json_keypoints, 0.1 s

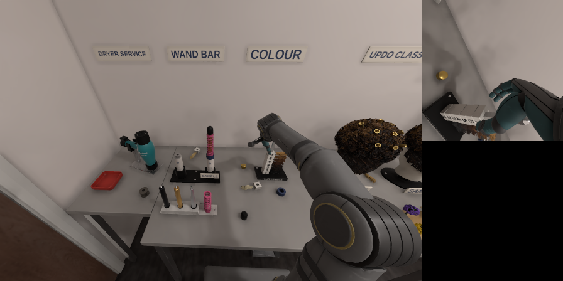R 546 -80 175, -1 -40 -92, 100 -1 -1, 51, tips 12 8 105, 18 71 105, 3 71 105. Base. Camera 27 162 577, 82 3 -58, 3 -100 0
{"arm": {"points": [546.9, -32.4, 284.7, 510.5, -79.8, 174.8, 581.6, -80.2, 174.4], "thumb": [12.3, 7.6, 104.5], "index": [17.9, 71.3, 105.4], "middle": [3.4, 71.3, 105.2]}, "base": [0.0, 0.0, 0.000]}

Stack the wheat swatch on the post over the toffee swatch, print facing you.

{"arm": {"points": [554.5, -66.6, 327.6, 511.7, -95.0, 213.3, 583.8, -99.6, 210.3], "thumb": [12.2, 6.8, 104.5], "index": [17.8, 71.8, 105.4], "middle": [3.4, 71.9, 105.2]}}
